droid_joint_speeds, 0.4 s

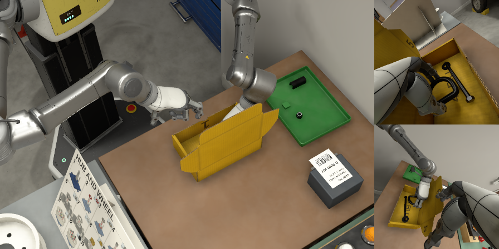R joints 73 54 -69 127 65 -58 37, 566 -31 327, 0 0 -100, 55 84 0, 104, tips 9 -10 133, 26 112 135, 7 113 135, -11 43 72. L joints 44 42 -54 92 87 -60 -48, 610 142 62, 0 0 -100, 0 100 0, 63, tips 12 -11 134, 26 -90 135, 6 -90 135, -11 -47 60. Torso joints 850. Base. Camera 1267 -539 1646, -42 33 -85, 68 73 -5

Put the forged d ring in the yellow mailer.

[-0.01, 0.00, 0.00, 0.00, -0.01, 0.00, 0.00, 0.00, 0.000, 0.000, 0.000, 0.000, 0.000, 0.000, 0.000, 0.000, 0.000, 0.000, 0.000, 0.000, -0.04, -0.11, -0.07, -0.22, 0.00, 0.10, -0.18, 0.54, 0.000, 0.000, 0.000, 0.000, 0.000, 0.000, 0.000, 0.000, 0.000, 0.000, 0.000, 0.000, 0.003, 0.000, 0.000, 0.000]
